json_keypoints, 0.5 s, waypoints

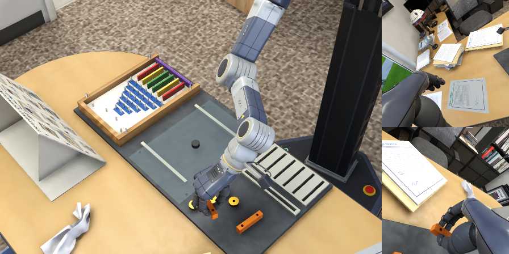R 627 -82 100, 4 -2 -100, 86 -50 4, 9, tips 15 35 124, 24 59 125, 6 59 125, -9 40 58, -21 40 53. L 371 335 413, 0 0 -100, -100 0 0, 96, tips 15 12 123, 21 -106 124, 4 -106 125, -13 -107 122, -28 -104 102. Base. Camera 1179 297 1189, -52 -40 -76, -58 82 -4
{"right": {"points": [623.1, -80.3, 220.4, 614.6, -74.9, 99.9, 639.9, -89.7, 101.1], "thumb": [15.4, 34.9, 123.9], "index": [23.6, 59.3, 125.0], "middle": [6.3, 59.2, 125.1], "ring": [-9.4, 40.1, 57.8], "little": [-21.2, 40.4, 52.8]}, "left": {"points": [371.2, 335.5, 532.9, 312.8, 335.0, 413.1, 428.8, 335.1, 412.7], "thumb": [15.0, 12.0, 123.1], "index": [21.1, -105.6, 124.2], "middle": [4.0, -106.2, 125.3], "ring": [-12.5, -106.9, 121.5], "little": [-28.1, -104.4, 102.2]}, "base": [0.0, 0.0, 0.000]}

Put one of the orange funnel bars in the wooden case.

{"right": {"points": [582.4, -194.2, 233.0, 577.6, -191.7, 112.7, 595.8, -200.0, 113.5], "thumb": [16.2, 47.5, 119.8], "index": [22.8, 53.8, 123.5], "middle": [5.9, 52.5, 122.2], "ring": [-10.2, 41.9, 56.5], "little": [-21.5, 42.0, 51.0]}, "left": {"points": [371.3, 335.0, 533.0, 312.8, 334.6, 413.3, 428.8, 334.7, 412.8]}, "base": [-0.2, 0.0, 0.000]}
